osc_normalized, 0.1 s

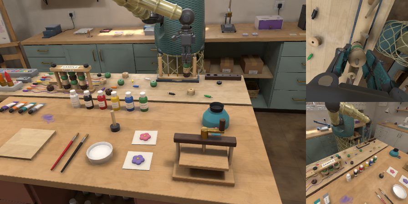R 557 1 981, 0 0 -100, -99 16 0, 40. Base. Camera 1854 -112 1467, -86 -7 -51, -4 100 -7

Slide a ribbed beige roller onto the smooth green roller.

[0.000, 0.000, 0.000, -0.001, 0.004, 0.000, -0.04, 0.000, 0.000, 0.000]
